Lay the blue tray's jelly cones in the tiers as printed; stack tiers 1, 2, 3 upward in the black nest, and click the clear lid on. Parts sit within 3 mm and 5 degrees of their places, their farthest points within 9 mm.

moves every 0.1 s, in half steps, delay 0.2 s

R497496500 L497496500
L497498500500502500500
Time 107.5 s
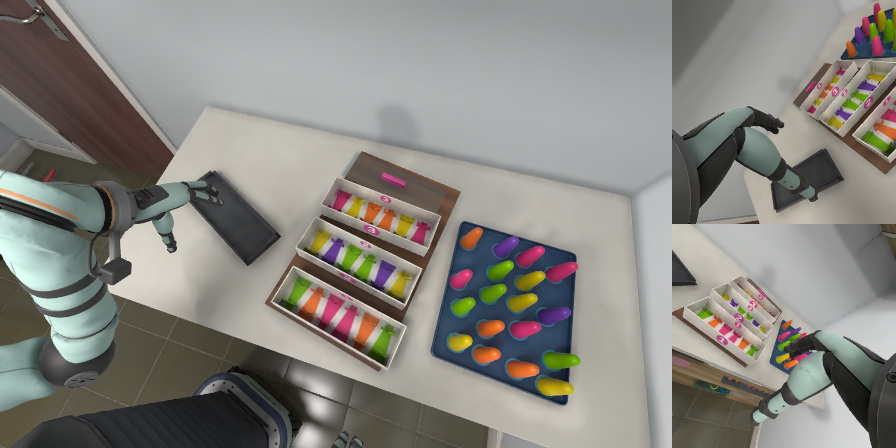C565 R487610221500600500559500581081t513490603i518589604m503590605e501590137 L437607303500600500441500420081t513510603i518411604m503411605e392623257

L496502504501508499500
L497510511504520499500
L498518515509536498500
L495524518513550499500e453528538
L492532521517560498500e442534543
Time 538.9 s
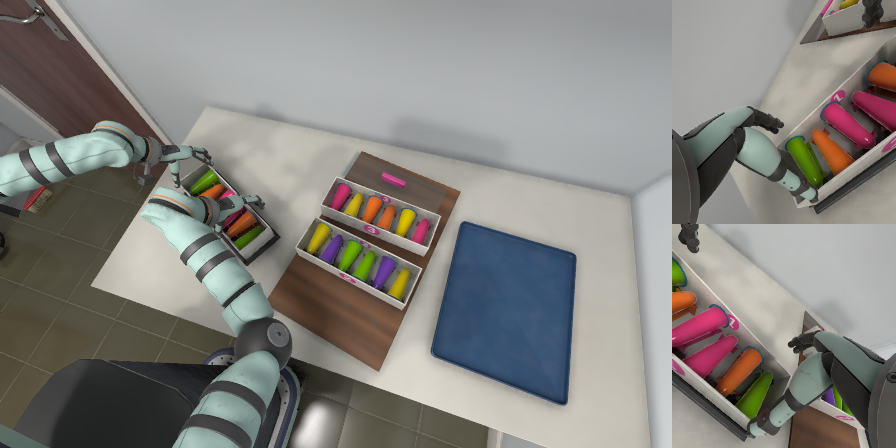C565 R432663332498600495571505570081t513480598i517598599m503599600e461632258 L397664367498600495429495430081t513511603i517411604m503410605e323604311

Rt500501501i500499501m500499501
Rt500503502i500496503m500497502
Rt500506504i500493505m500494504
Rt500508504i500492504m500492504
Rm500493504
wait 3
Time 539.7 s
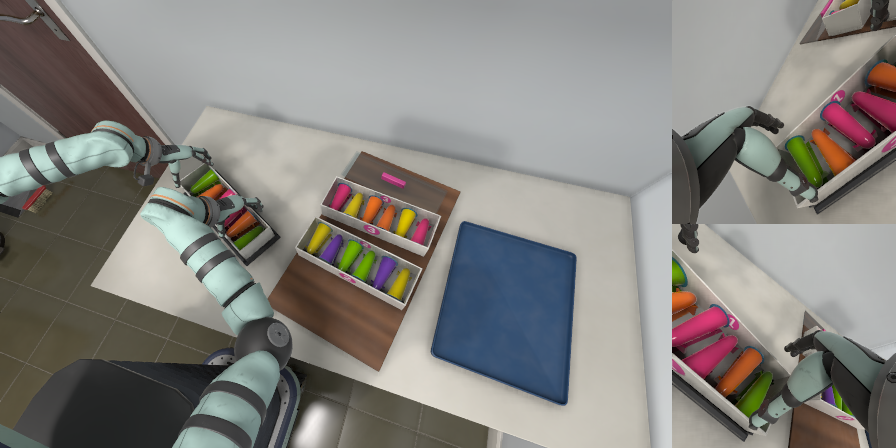C565 R432663332498600495571505570081t513488603i517587605m503591605e461632258 L397664367498600495429495430081t513511603i517411604m503410605e323604311

R503488496501498502500t500507502i501499501m500498500 L501488497t500498501i500502501m500503500
R508476494t500512501i501494500m500492499e512492503 L501478497t500492501i500507501m500508500
R524466485500492500500t500516501i500490500m500489500 L500472496t500488501i500512501m500512500
R542458476502486499500i500489500m500488500 L500472496500502500500t500488501i500512500m500512500
R564456466502478499500t500510500i500490500m500487501 L502478490500508500500i500511500m500512500
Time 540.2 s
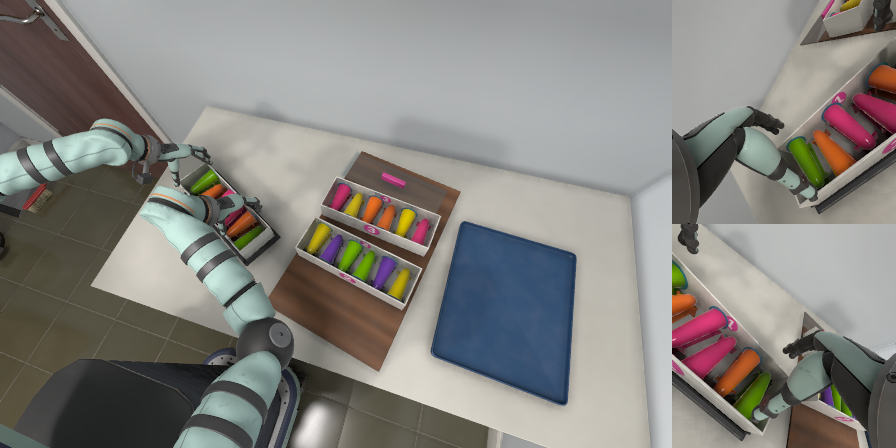C565 R434660331497600495570506571073t513497605i518582606m503585605e465631257 L398662367498600495429495430079t513508604i517416605m504415605e322603312

R579456457502472499500i500489500m500488500 L502484486502516499500t500494499i500511500m500512500
R588460452502470499500t500506500i500491500m500489500e597488448 L501490479501524497500t500496498i500512500m500512500
R592464451502468499500t500505500i500496500m500495500 L501494473501530497500t500493499i500510500m500510500
R594464450502466499500i500498500m500497500 L500496471501532497500t500489500i500505500m500505500
R594464450502466499500t500501500i500498500 L500496471500534496500t500498500m500501500
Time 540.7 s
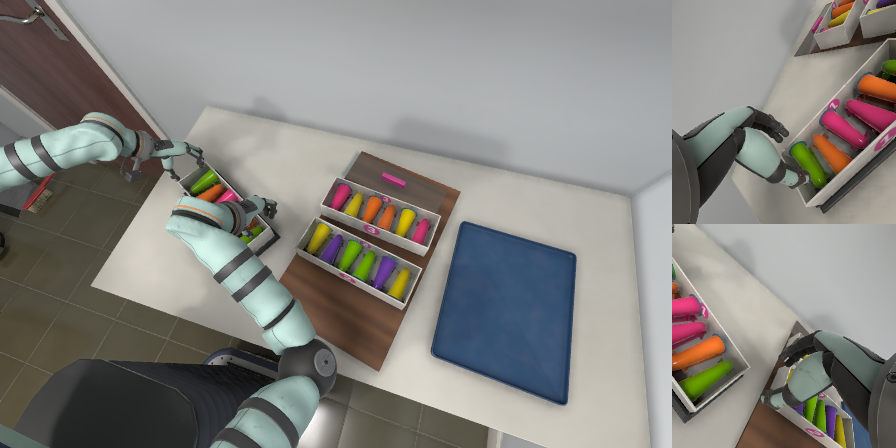C565 R453649321499600497551503586044t513510605i518566606m503567606e488630244 L398658364498600496419496441047t513494605i517434605m504434605e319602311

R594464450502466499500t500505499i500495499m500497499 L502496471500536496500t500495500i500505500m500502500
R591464453503468501500t500501500i500498500m500499500 L501496469500536496500i500501500m500501500
R578468459503472501500i500501500 L499498470501536497500t500495500
R562474467502478499500 L500498471501536497500t500498500i501500500m500501500
R540482477499484498500 L500496471499538498500t500494499i500503499m500502499
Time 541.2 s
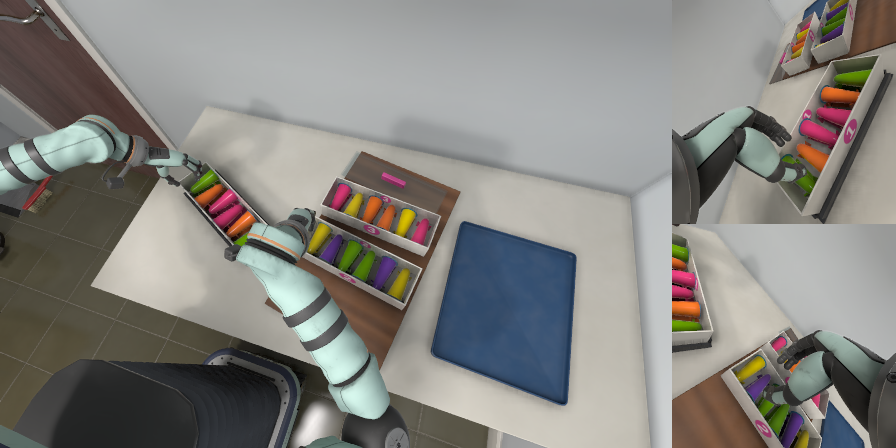C565 R479640308499600500522500598036t513515604i518563605m503564605e508623222 L398658357501600497404500471035t513486604i517440605m504438605e316605310

R523488487499492498500 L498496472498538496500t500499500i500501500m500501500
R510494493500496500500 L498498472500536496500t500499500i500499500m500499500
L498498472501534497500
L499496470501536497500i500498500
L499496470500536496500e512502503
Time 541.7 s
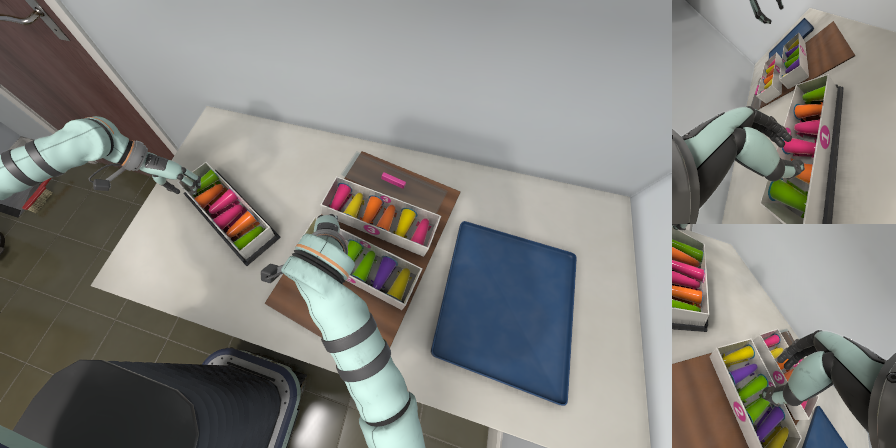C565 R487637304499600500511500599038t513514605i518565605m503565606e511621216 L398657349503600497400503505031t513483604i518440605m504439605e317608309

L500498471500536496500
L500496471501536497500
L500496471501536497500
L500496471501536497500
L500496471499534498500
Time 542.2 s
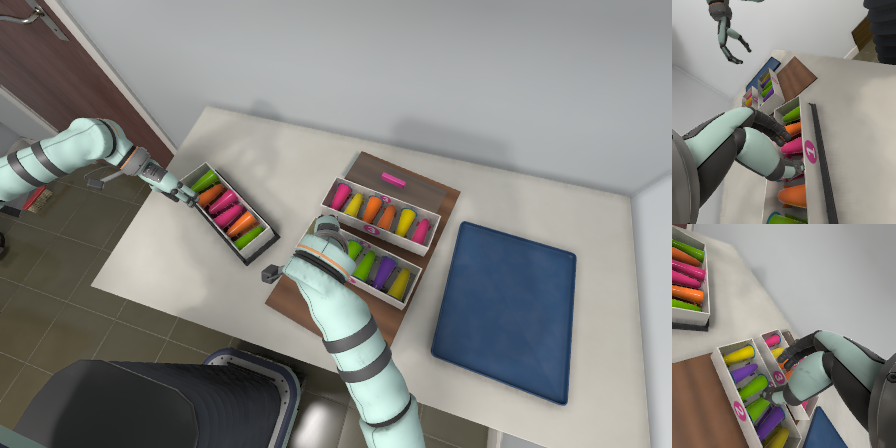C565 R487638304500600500511500599038t513514605i518565605m503565606e511620216 L399657342505600497408506539032t513483604i518439605m504438605e320609309

L499496474499532498500
L499496478501524497500
L500498485499516498500
L498498492500510500500
hold
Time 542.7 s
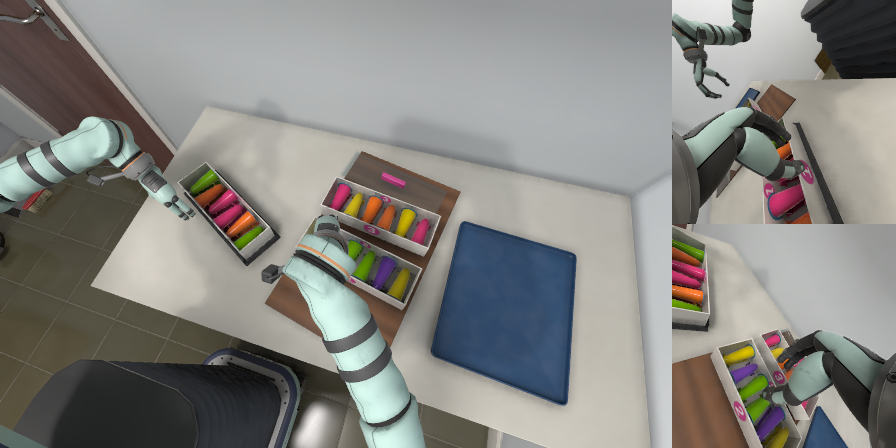C565 R487638304500600500511500599038t513514605i518565605m503565606e511620216 L399657335506600496423508563032t513483604i518438605m504438605e323610310

L498498496
hold
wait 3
L497496499
R498496501 L496498500
hold
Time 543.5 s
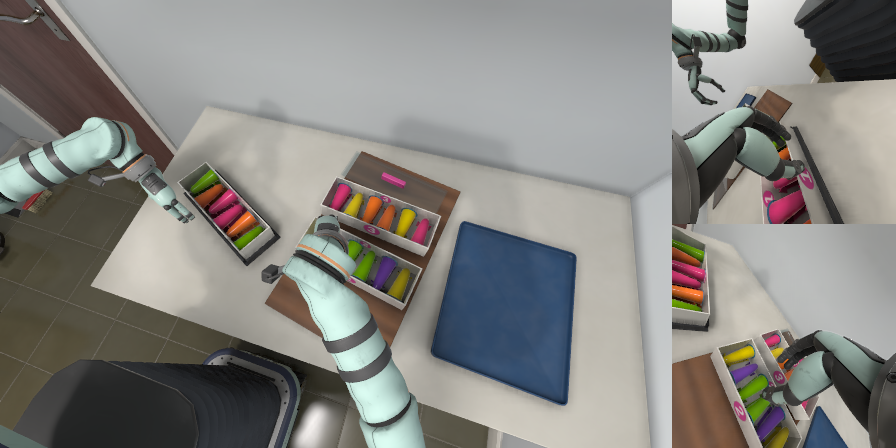C565 R487638304500600500511500599038t513514605i518565605m503565606e511620216 L399657335506600496425507565032t513483604i518438605m504438605e323610310

hold
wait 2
Le512524492
L499496498e517542485
Le519542484
Le518536487
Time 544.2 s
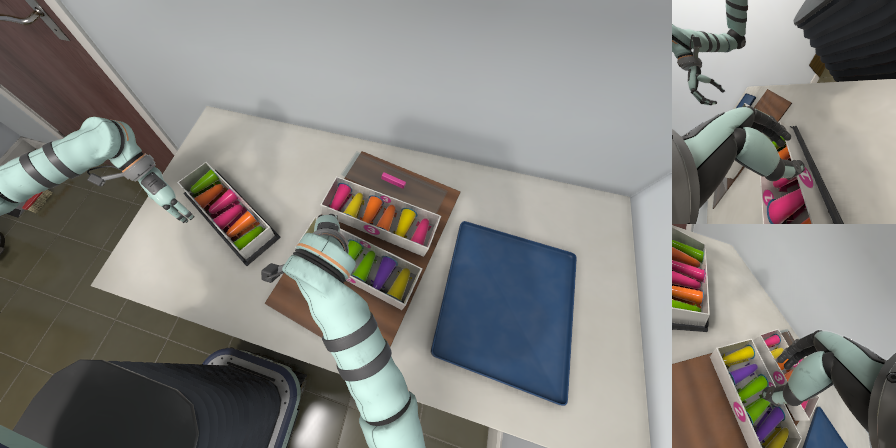C565 R487637304500600500511500599038t513514605i518565605m503565606e511620217 L399657335506600495425508566032t513483604i518438605m504438605e325614308

hold
hold
hold
hold
B502499497
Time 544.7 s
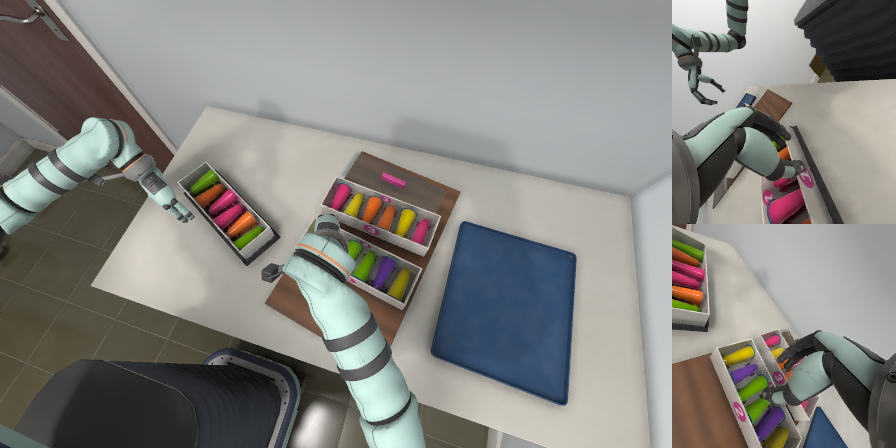C565 R487637304500600500511500599038t513514605i518565605m503565606e511621217 L399657335506600496425508565032t513483604i518438605m504438605e326619306

B507493484
R500498500 B514485467
B519480457
B519481458
B513487471
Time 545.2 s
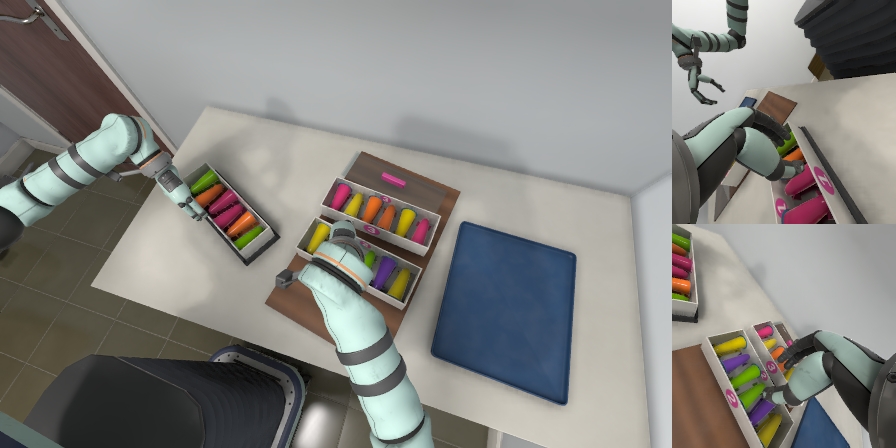C565 R501637298500600500520500598038t513514605i518565605m503565606e518621210 L415657336506600495431508572032t513483604i518438605m504438605e342619314

hold
hold
hold
hold
hold
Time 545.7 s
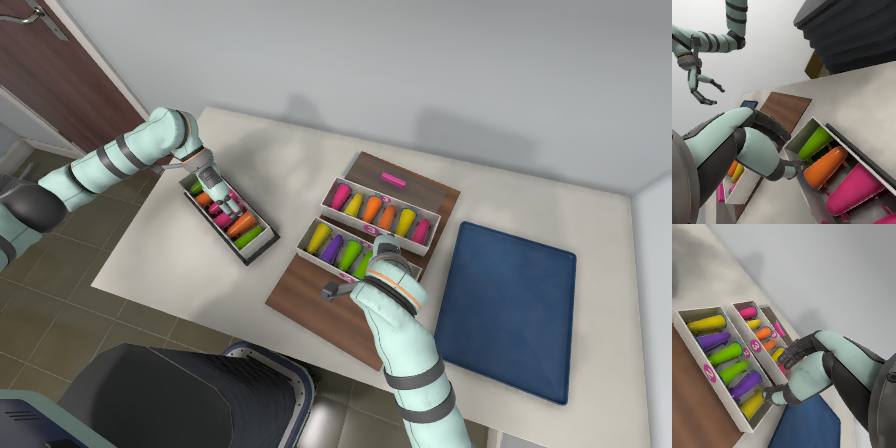C565 R509637294500600501525499597038t513514605i518565605m503565606e522620205 L426657336506600495434508575032t513483604i518438605m504438605e351619318

hold
hold
hold
hold
hold
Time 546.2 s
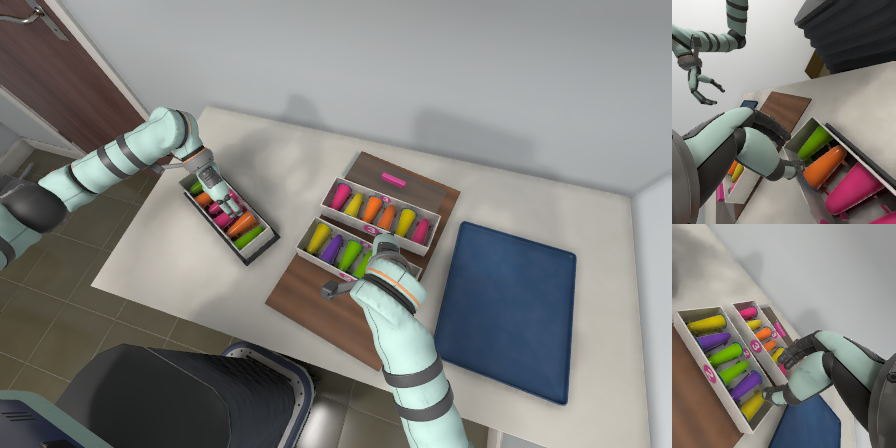C565 R511638295499600500525500597038t513514605i518565605m503565606e522621205 L428657337505600495434507575032t513483604i518438605m504438605e351619318

R497496499 L499496498
R500496500e504504507 Le502504503
Re508508509 L500496500e499512510
R499496498e514510510 Le495518515
Re515510512 L497494499e494518516
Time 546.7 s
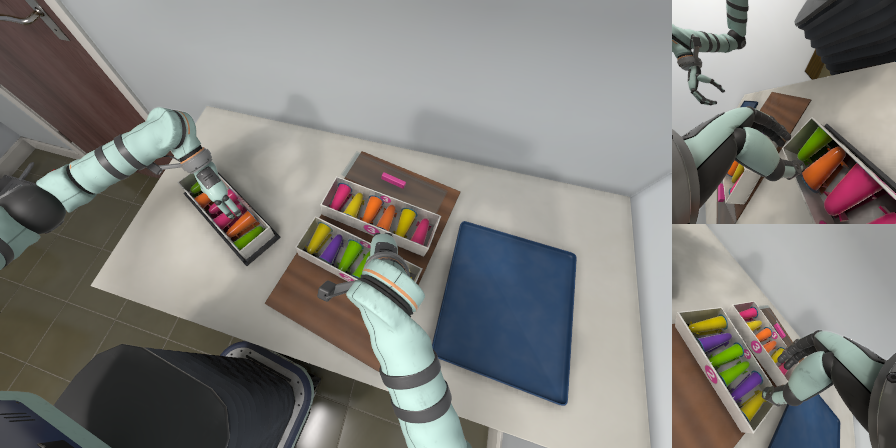C565 R510637294500600500525500597038t513514605i518565605m503565606e523621205 L427657337505600495434508575032t513483604i518438605m504438605e351620319

Re515512512 Le495520515
Re512512511 Le497518514
R499498498e509510511 L499498498e500516512
Re504506507 Le502510506
hold
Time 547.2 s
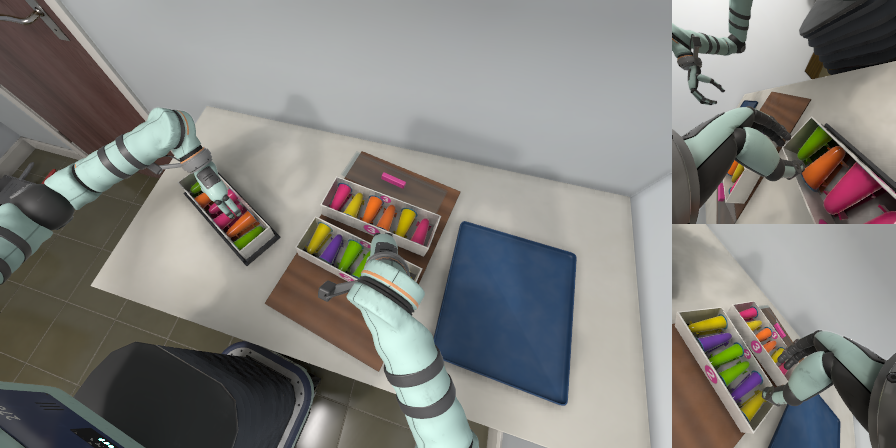C565 R510637295500600500525500597038t513514605i518565605m503565606e527624208 L427657337505600495434507575032t513483604i518438605m504438605e349625323

hold
hold
hold
hold
L499506498
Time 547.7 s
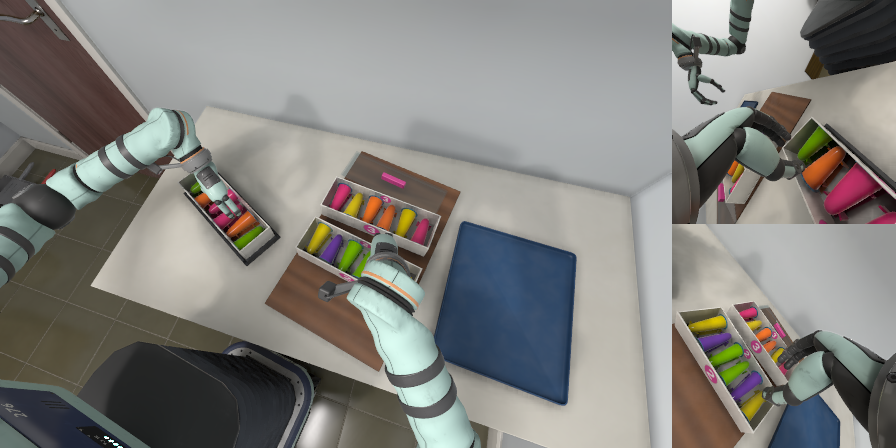C565 R510637294500600500525500597038t513514605i518565605m503565606e527624208 L427657337506600495434507575032t513483604i518438605m504438605e349626323

L498514497
L498522497
L498526497
L499522498
L499516498
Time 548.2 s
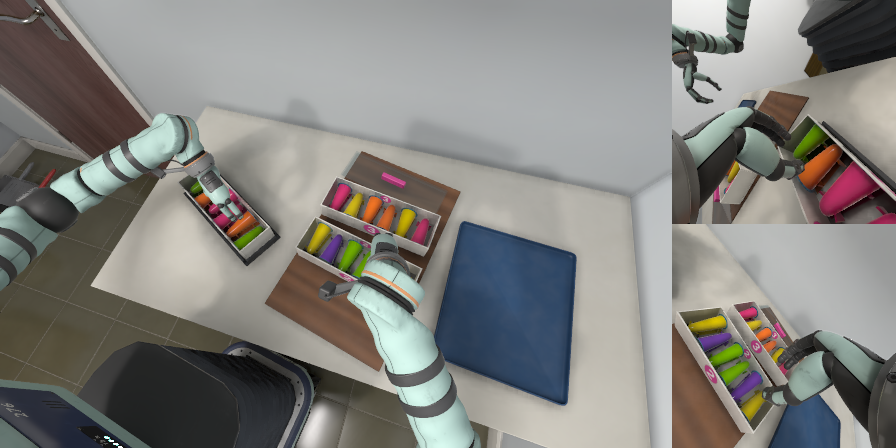C565 R510637295500600500525500597038t513514605i518565605m503565606e527624208 L427662336505600495434508575032t513483604i518438605m504438605e349628322

L499510498
L497504499
L497500499
hold
hold
